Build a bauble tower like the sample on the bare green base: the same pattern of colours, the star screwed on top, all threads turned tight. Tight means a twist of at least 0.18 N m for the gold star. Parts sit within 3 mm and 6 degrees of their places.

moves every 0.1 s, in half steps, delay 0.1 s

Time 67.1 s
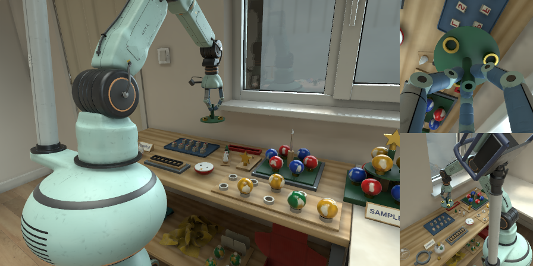C518 R513556513499600501559500581010t500488646i514506646m490506646e475448450

R580486439499496498500t501511494
R581486438499496498500t501511494
R581486438499496498500t501511494
R580488437498496501500t501511494i483491490
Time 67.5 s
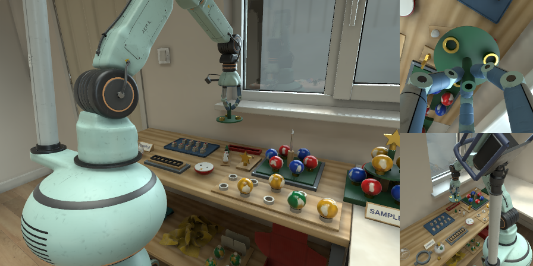C518 R531553499499600501557500582010t500488646i514506646m490506646e481446444

R580490437498496501500t501511494
R581490438499496498500t502511494m513492492
R580490439499496498500t502511494
R580492437499496498500t502511494i482491490
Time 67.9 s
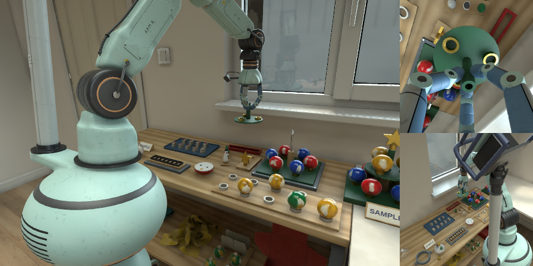C518 R549551486499600500554500584010t500488646i514506646m490506646e488448439

R580496437499496498500t502511494
R581498438500496500500t502511494m513493492
R581500438500496500500t502511494
R572502445t502510494
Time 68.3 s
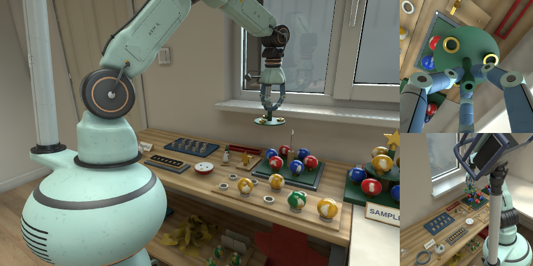C518 R568550472498600500551500586010t500488646i514507646m489506646e498452434

R560504453499498498500t502510494
R546506464t502510495
R531506474499498498500t502511495m513493493
R516504487t502511495
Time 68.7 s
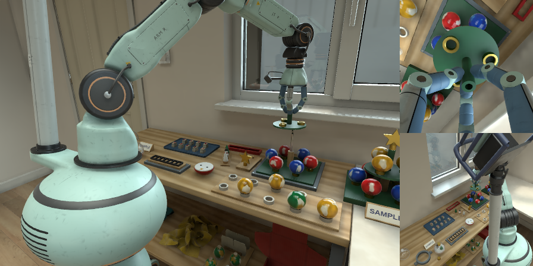C518 R581551461499600500550501587010t500488645i514507646m489506646e506458431

Rt502511494i482490489
Rt502511494
Rt502511494
R500500500502502499500t502510494
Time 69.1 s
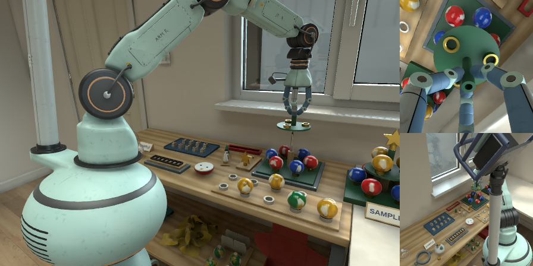C518 R583551459499600500549501587010t500488646i514507646m489506646e507459430

R500504500504508499500t502510494
R497506499506514501500t502510494
R500508500503512501500t502510495
R500508500t502510495
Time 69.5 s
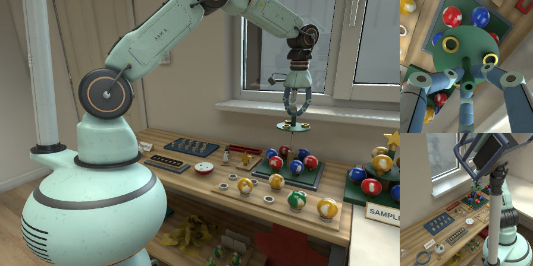C518 R583552459499600502554499584010t500488645i514507646m489506646e507459429

R498508501t502510495
R498508501t502511495
R500508500t502511495
R500508500t502511494m514494492
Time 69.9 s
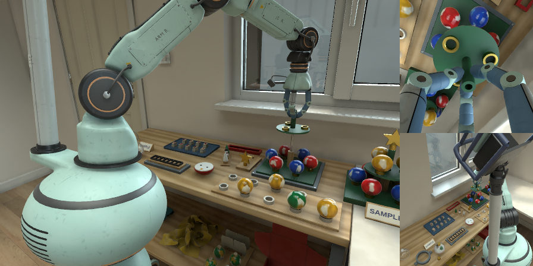C518 R583554460499600503556498583010t500488646i514506646m489506646e508460430

R500508500t502511494
R500506500t502511494
R500504500t502510495i483491490
Rt502510495
